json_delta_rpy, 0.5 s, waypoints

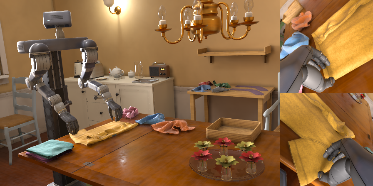R 227 -143 785, 0 0 -100, 99 10 0, 36, tips 15 22 125, 21 73 125, 4 72 125, -12 73 122, -28 75 110. L 295 186 786, 0 0 -100, -100 7 0, 30, tips 15 -24 125, 21 -69 126, 4 -69 126, -12 -70 122, -28 -72 109. Base. Camera 1687 -1253 1362, -61 77 -19, 79 61 -7

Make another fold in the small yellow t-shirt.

{"right": {"position": {"x": 0.2, "y": 0.6, "z": -9.7}, "rotation": {"roll": 0.0, "pitch": -0.1, "yaw": 0.0}, "thumb": {"thumb_x": 0.1, "thumb_y": -0.3, "thumb_z": 0.1}, "index": {"index_x": 0.0, "index_y": -0.2, "index_z": 0.8}, "middle": {"middle_x": 0.0, "middle_y": -0.1, "middle_z": 0.0}, "ring": {"ring_x": 0.0, "ring_y": -0.1, "ring_z": 0.0}, "little": {"little_x": 0.1, "little_y": -0.2, "little_z": 0.0}}, "left": {"position": {"x": -0.1, "y": 0.8, "z": -9.9}, "thumb": {"thumb_x": 0.4, "thumb_y": 0.1, "thumb_z": -0.3}, "index": {"index_x": 0.0, "index_y": -0.2, "index_z": 0.0}, "middle": {"middle_x": 0.0, "middle_y": 0.1, "middle_z": 0.0}, "ring": {"ring_x": 0.0, "ring_y": -0.7, "ring_z": 0.0}, "little": {"little_x": 0.1, "little_y": -0.7, "little_z": 0.0}}, "base": {"forward": 0.1, "left": 0.2, "turn_left": 0.0}}
